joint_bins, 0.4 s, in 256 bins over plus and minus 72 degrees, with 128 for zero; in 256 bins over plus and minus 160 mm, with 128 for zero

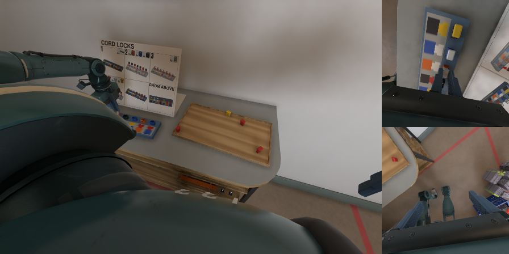R joints 98 50 -76 125 -74 103 -103, 343 -177 1032, 0 0 -100, 0 -100 0, 110. L joints 61 102 -87 85 99 -65 -85, 265 641 823, 0 0 -100, 91 41 0, 13. Torso joints 355. Base. Head 40 48. Camera 90 49 1281, 52 43 -74, 64 -77 0

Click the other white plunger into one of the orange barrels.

128 128 128 128 128 128 128 255 129 130 131 130 127 125 128 0 128 128 128 128 128 128
